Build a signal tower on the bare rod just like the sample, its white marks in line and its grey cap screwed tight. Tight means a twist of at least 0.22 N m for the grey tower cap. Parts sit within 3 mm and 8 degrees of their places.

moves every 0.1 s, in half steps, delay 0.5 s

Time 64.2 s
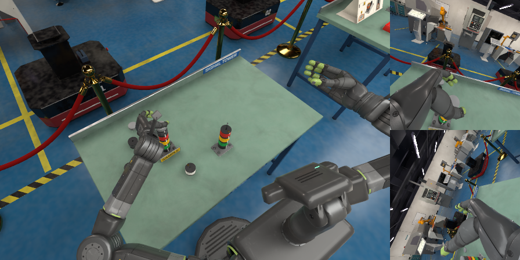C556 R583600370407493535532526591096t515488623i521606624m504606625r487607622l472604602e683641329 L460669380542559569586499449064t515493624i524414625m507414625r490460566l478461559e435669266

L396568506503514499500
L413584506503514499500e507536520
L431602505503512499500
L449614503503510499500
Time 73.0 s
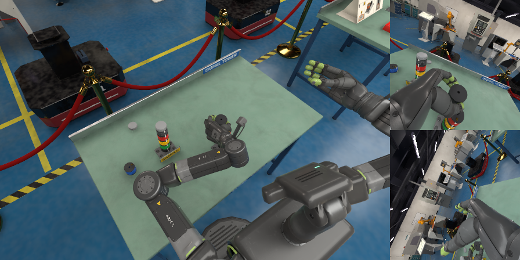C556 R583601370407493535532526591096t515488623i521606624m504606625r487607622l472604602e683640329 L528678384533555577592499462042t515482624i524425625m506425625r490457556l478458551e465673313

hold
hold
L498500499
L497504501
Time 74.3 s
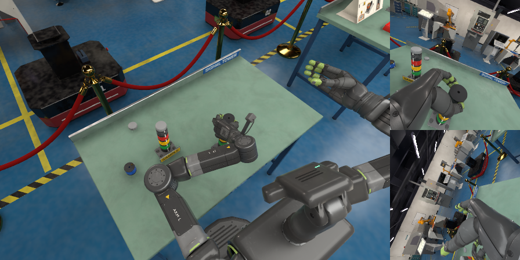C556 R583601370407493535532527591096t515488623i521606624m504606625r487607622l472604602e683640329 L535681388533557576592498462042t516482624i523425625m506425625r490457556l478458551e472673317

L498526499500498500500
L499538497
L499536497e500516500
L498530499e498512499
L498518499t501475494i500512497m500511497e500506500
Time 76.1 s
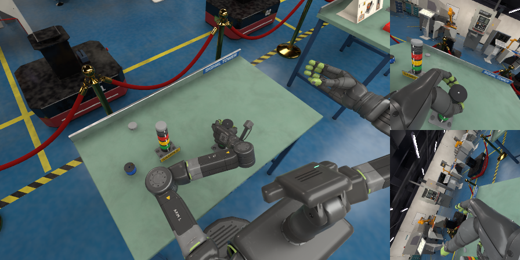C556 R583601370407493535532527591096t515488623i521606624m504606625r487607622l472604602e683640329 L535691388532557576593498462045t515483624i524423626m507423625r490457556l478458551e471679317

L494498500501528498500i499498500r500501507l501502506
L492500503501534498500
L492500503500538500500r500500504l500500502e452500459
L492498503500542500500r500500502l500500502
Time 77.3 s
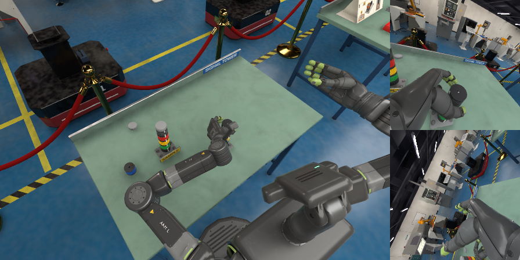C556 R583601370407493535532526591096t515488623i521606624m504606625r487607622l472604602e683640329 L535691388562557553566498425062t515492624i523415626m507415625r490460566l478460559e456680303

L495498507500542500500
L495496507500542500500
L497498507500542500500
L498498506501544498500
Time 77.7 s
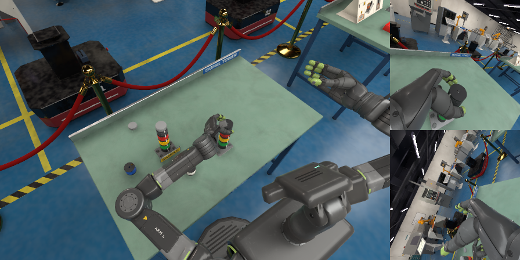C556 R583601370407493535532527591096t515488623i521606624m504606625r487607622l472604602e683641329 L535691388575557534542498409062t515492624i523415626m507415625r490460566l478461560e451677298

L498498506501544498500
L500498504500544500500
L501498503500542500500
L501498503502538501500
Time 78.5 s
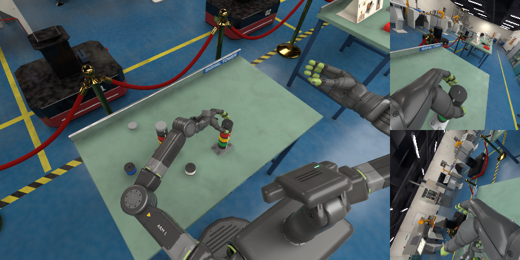C556 R583601370407493535532527591096t515488623i521606624m504606625r487607622l472604602e683641329 L534691389582557488488497401062t515492624i523415626m507415625r490460566l478461560e455680303

hold
L498500499500500500500
hold
L499498497
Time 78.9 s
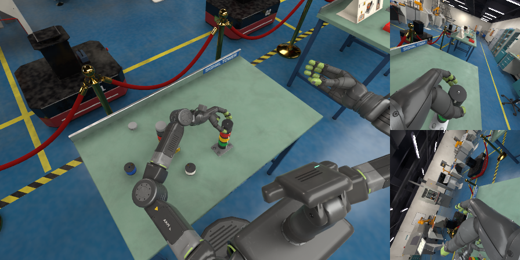C556 R583601370407493535532527591096t515488623i521606624m504606625r487607622l472604602e683640329 L535691390578556471467498406062t515492624i523415626m507415625r490460566l478461560e462683309

hold
Lt500494500i500505500m500506500
Lt500489500i500511500m500511500
Lt500488500i500512500m500512500
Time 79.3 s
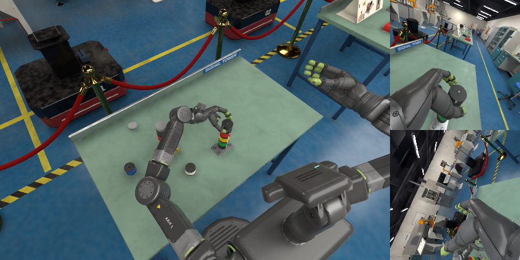C556 R583601370407493535532527591096t515488623i521606624m504606625r487607622l472604602e683640329 L535691390576556468462498407062t515492624i523415626m507415625r490460566l478461560e464683311

Lt500496500i500502500m500502500l501500499
Lt501484497i499505499m499506498r500500498l501499498
Lt502469492i499513497m499513495r500500497l501500497
Lt503462487i498519495m499518493r500500497l501500497
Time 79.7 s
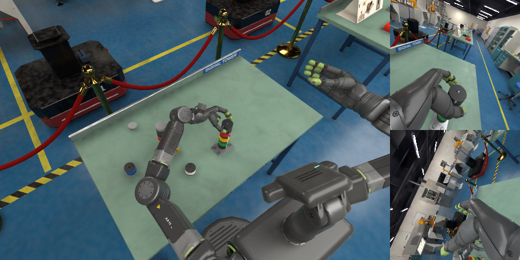C556 R583601370407493535532527591096t515488623i521606624m504606625r487607622l472604602e683640329 L535691389576557468463498407059t515491624i523416626m507416625r490460566l478461560e464683311

Lr500500497
L498498499500496500500t503462487i498521495m500520494r500500497l501500497
L496498499500490500500t503464488i499519496r500500497
L495498496500482500500t503467489i499518496m500517495r500500497l500500498
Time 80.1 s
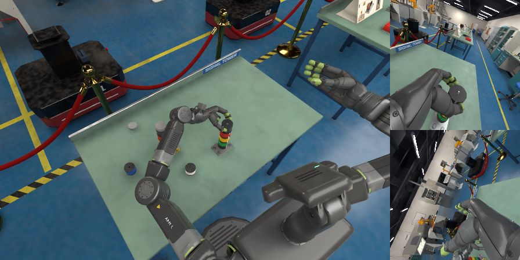C556 R583601370407493535532527591096t515488623i521606624m504606625r487607622l472604602e683640329 L535691390576557468463498407045t515483624i523423626m506423626r490460565l479461559e464683311

L496498494500476500500t502470491i499515497m499515496r500499497l500500498
L496498494500468500500t501474494i499513498m499513497e461486467
L496496494500462500500t501477495i499511498m500512497l500499498
L497496492500458500500t501479495m500511497r499499499
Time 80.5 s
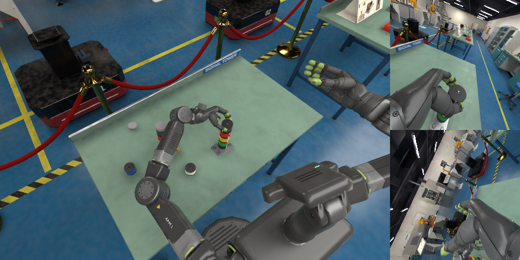C556 R583601370407493535532527591096t515488623i521606624m504606625r487607622l472604602e683640329 L535691389576557469463498407042t515481624i523425625m506425625r490460561l479461556e464683311

L497498492500458500500t501480496i499510498m500510498
L497498492500458500500r500499499l500499499
L497498490501458498500t501476495i499512498m500512497r500499499
L497498490501456498500t501474494l500499499
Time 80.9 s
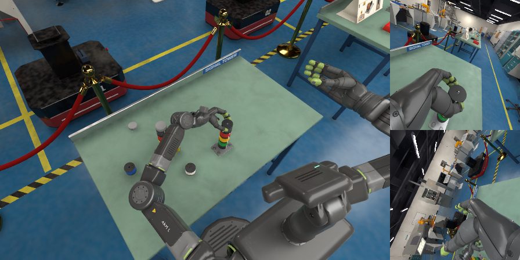C556 R583601370407493535532527591096t515488623i521606624m504606625r487607622l472604602e683640329 L535691389580557480478498403042t515482624i524425625m506425625r490459558l479461553e458682306

L500498489500456500500m499513497r500499499
L499498491498456499500
L501498492500456500500
L501498492501456498500t501477494m500513496
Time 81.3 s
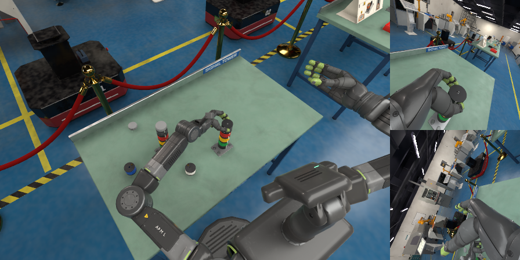C556 R583601370407493535532527591096t515488623i521606624m504606625r487607622l472604602e683641329 L535691389582557503505498400043t515483624i524425625m506425625r490458557l479460551e451675299

L501498492500456500500
L501498492498456499500
L501496492500456500500e533504537
L501496492501456498500e536498538
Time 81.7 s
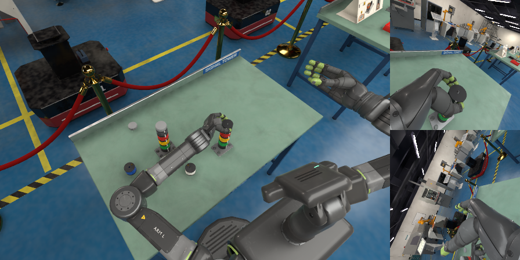C556 R583601370407493535532527591096t515488623i521606624m504606625r487607622l472604602e683641329 L535691388578557526533498406043t515482624i524424626m506424626r490457556l478459551e449669297

L501498492501456498500
L503498493500456500500
L503500493498456499500
L502500494498456499500e558492549
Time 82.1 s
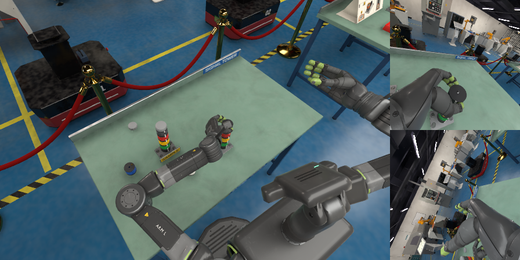C556 R583601370407493535532527591096t515488623i521606624m504606625r487607622l472604602e683640329 L535690388567557547558498419043t515482624i524424626m507424626r490457556l478459551e452674301

L502500494498458499500
L502498494499464502500
L502498494499470502500
L500502494500478500500
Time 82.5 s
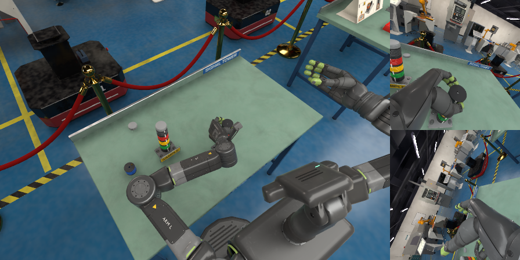C556 R583601370407493535532527591096t515488623i521606624m504606625r487607622l472604602e683640329 L535690388552556565579498438043t515482624i524424626m507424626r490457556l478459551e460674308

L500508496
L498510495498494499500
hold
hold
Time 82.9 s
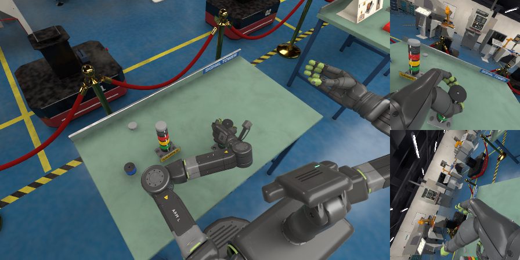C556 R583601370407493535532527591096t515488623i521606624m504606625r487607622l472604602e683640329 L535690388533556576592498461043t515482624i524424626m507424625r490457556l478459551e470673316

hold
L499506497
L499510497
L499512497
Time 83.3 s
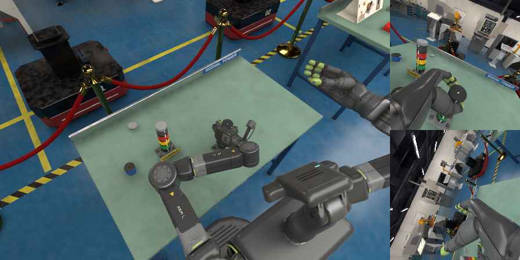C556 R583601370407493535532527591096t515488623i521606624m504606625r487607622l472604602e683640329 L535691388525556579596498471043t516482624i524424626m507425625r490457556l478459551e474674319

L499512497
Lt498475494i498513497
L499510497
hold
L499510497497502501500t497474494
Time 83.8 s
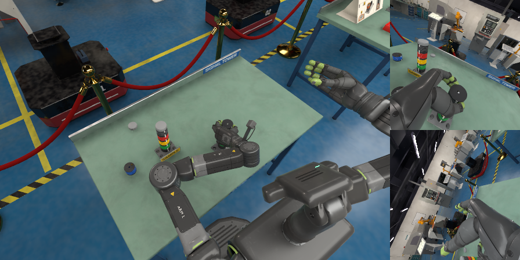C556 R583601370407493535532526591096t515488623i521606624m504606625r487607622l472604602e683640329 L535691388524556579596498472043t517482624i524424626m507425625r490457556l478459551e475674319

L499508497497504501500i499514497m499513496
L499506497497506501500t496474493
L498506499497508501500
L498506499498508499500
L496506499498508499500t496473493
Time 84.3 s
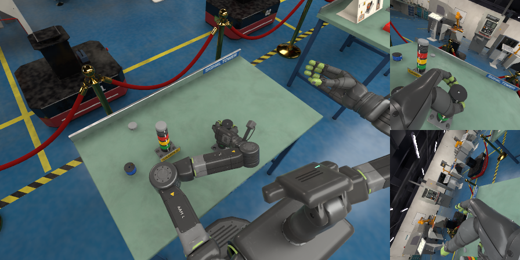C556 R583601370407493535532526591096t515488623i521606624m504606625r487607622l472604602e683640329 L535691388525555579596498472042t518482624i523424625m507425625r490457556l478459551e475674319

L497504497498508499500t499472493m499514497e490496494
L497506497
L497508497
Lt499473493
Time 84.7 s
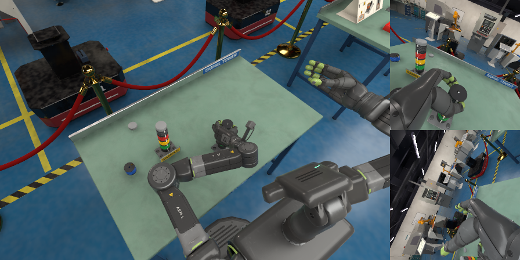C556 R583601370407493535532527591096t515488623i521606624m504606625r487607622l472604602e683640329 L535691388527556578595498468042t517482624i524425625m507425625r490457556l478459551e474674319

hold
L498508499t498474494i499513498
hold
hold
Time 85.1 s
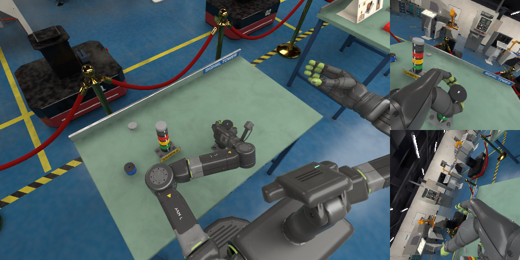C556 R583601370407493535532527591096t515488623i521606624m504606625r487607622l472604602e683640329 L535692388530556577594498465042t516482624i524425625m507424625r490457556l478459551e471674317

Lt498475494m499513497
Lt498476494i499512497
L498500499500500500500m499512497
hold
hold
hold
L498498499500500500500
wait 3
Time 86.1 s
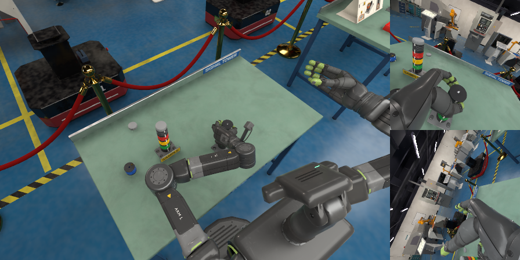C556 R583601370407493535532527591096t515488623i521606624m504606625r487607622l472604602e683640329 L535692388530555578594498465043t515482624i524425625m507424625r490457556l478459551e472674317

hold
L497506497t500488498i499506499m500506499
L497510497497500501500t501500500i500501500m500501500
Lt500501500i500499500m500499500
Lt498501500i500498500m500498500
L498502499t498501500i500498500m500498500
L496498499t499502500i500497500m500497500
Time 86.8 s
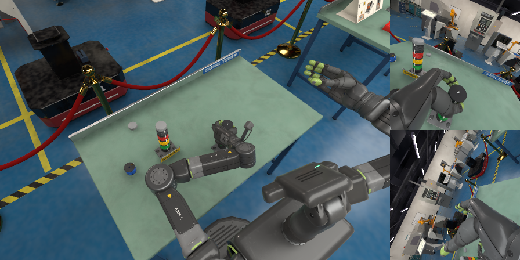C556 R583601370407493535532527591096t515488623i521606624m504606625r487607622l472604602e683640329 L535692388530556577594498465043t515482624i524425625m507424625r490457556l478459551e472674318

L494488489t500508500i500492500m499492500r500501504l500501503
L488474476t500508500r500501503
L484458464r500502506l501502506
L479446461r500501504l501501503e479468487
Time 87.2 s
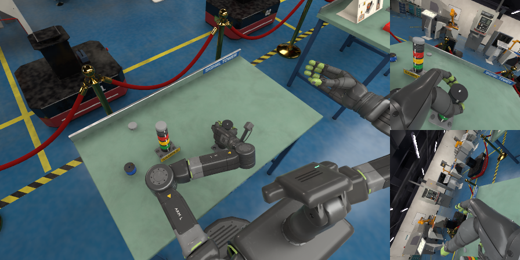C556 R583601370407493535532526591096t515488623i521606624m504606625r487607622l472604602e683640329 L535693388530557577594498465047t515484624i524422625m507422625r490457556l478459551e472675317

L459438473
L434440488r500500502l500500502
L409448500r500500502
L397456504499500502500r500500502e431482436
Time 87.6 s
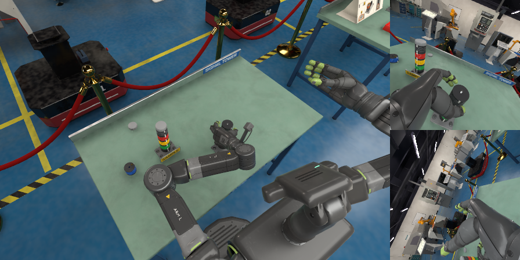C556 R583601370407493535532527591096t515488623i521606624m504606625r487607622l472604602e683640329 L534689384530557577594498465063t515492625i524415625m506414625r490459560l478460554e470673316

L392460506501500503500r500500502l500500502e433484430
L391460503e439488428
L395466503r500500502e448496432
L400466503e453496434
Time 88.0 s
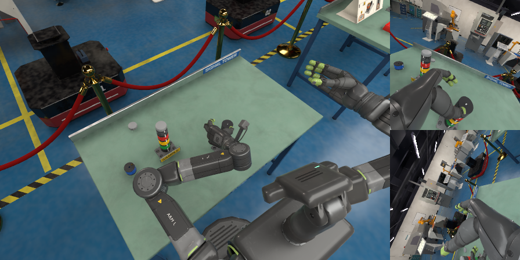C556 R583600370407493535532526591096t515488623i521606624m504606625r487607622l472604602e683640329 L525679380530557577594498465064t515493624i524414625m506414625r490459563l479461557e464669312

L412472504e466496445
L423474504502500501500e472498452
L443480503
L457486500
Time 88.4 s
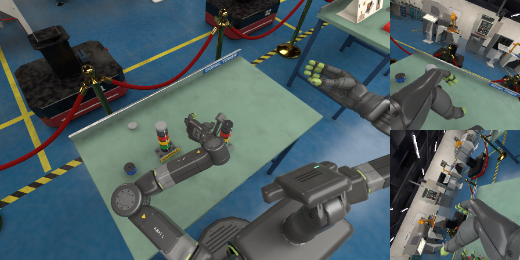C556 R583601370407493535532526591096t515488623i521606624m504606625r487607622l472604602e683641329 L505672382529557577594499465064t515493624i524414625m506414625r490459565l478461559e451666299

L475492498
hold
hold
hold
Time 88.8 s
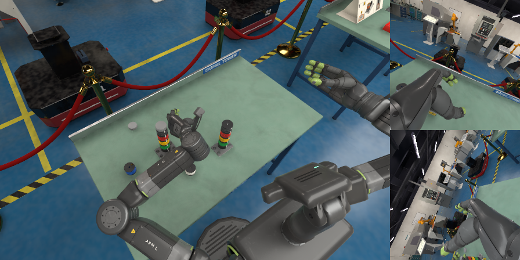C556 R583600370407493535532526591096t515488623i521606624m504606625r487607622l472604602e683641329 L490667382529557577594500465064t515493624i524414625m506414625r490459566l478461559e444665288

hold
B506495500
B517486500
B529476499
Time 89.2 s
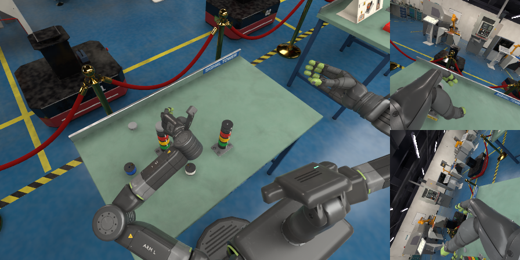C556 R583601370407493535532526591096t515488623i521606624m504606625r487607622l472604602e683641329 L485665382529556577594500465064t515493624i524414625m506414625r490459566l478461559e442665285

B539468499
B545463499
L501502509 B547462500
B545463499
B540467499
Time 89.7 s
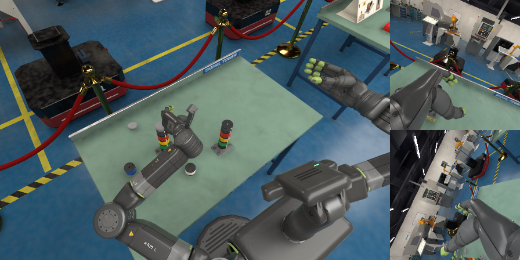C556 R583600373407493535532526591096t515488623i521606624m504606625r487607622l472604602e683641332 L486665386529556578594500465064t515493624i524414625m506414625r490459566l478461559e442665288

B531475499
B520484500
hold
hold
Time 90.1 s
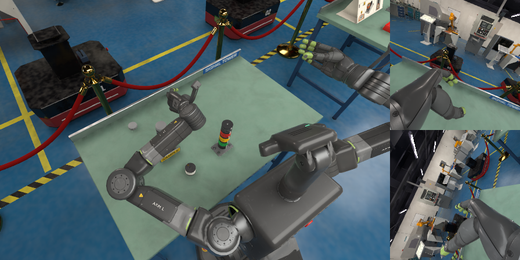C556 R586601400407493535532527591096t515488623i521606624m504606625r487607622l472604602e686641355 L489666413529557577594500465064t515493624i524414625m506414625r490459566l478461559e445666311

hold
hold
hold
hold
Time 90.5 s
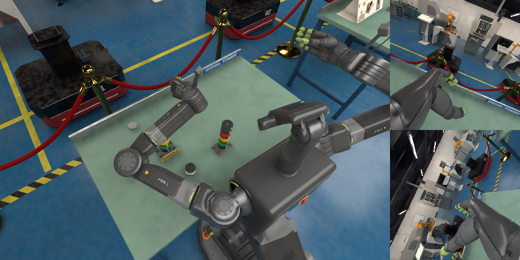C556 R588601415407493536533527591096t515488623i521606624m504606625r487607622l472604602e688640371 L491666428530557577593500464064t515493624i524414625m506414625r490459566l478461559e447665328

hold
hold
hold
hold
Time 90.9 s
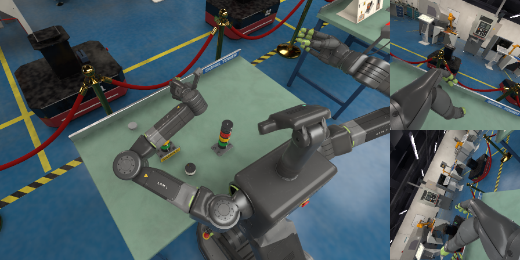C556 R588600412407493536533526591096t515488623i521606624m504606625r487607622l472604602e688640372 L491665425530556577593500464064t515493624i524414625m506414625r490459566l478461559e447665329

hold
L496502500
L484510498
L467522496
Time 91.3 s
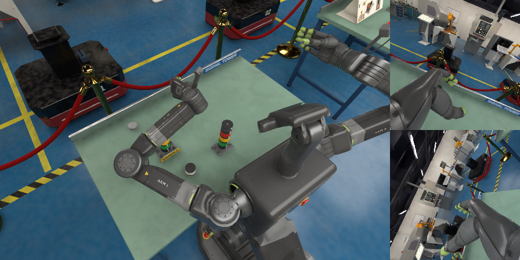C556 R588601414407493536533527591096t515488623i521606624m504606625r487607622l472604602e688641372 L491666427529556577593500464064t515493624i524414625m506414625r490459566l478461559e447665329

L448538495496504500500
L434548493490508503500
L421556494484516507500
L414558494478524511500e481508441
L414558494473528513500
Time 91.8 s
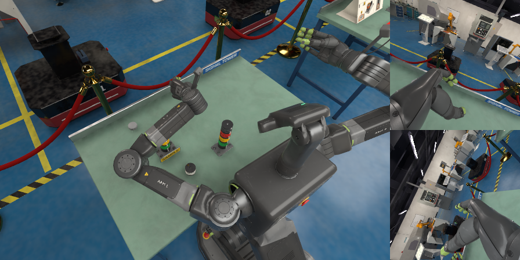C556 R588601414407493536533527591096t515488623i521606624m504606625r487607622l472604602e688641372 L490666426529556577593500464064t515493624i524414625m506414625r490459566l478461559e447666328

L420552496473530515500
L424552496474530518500
L428552497475530520500
L430550498477528521500
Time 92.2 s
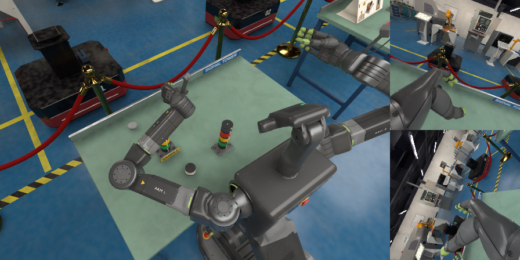C556 R588600413407493536533526591096t515488623i521606624m504606625r487607622l472604602e688641372 L477676425533563571591500458064t515493624i524414625m506414625r490459566l478461559e442671317

L432550499477528521500
L434548498476528523500
L435548496478530523500
L437548496479530526500
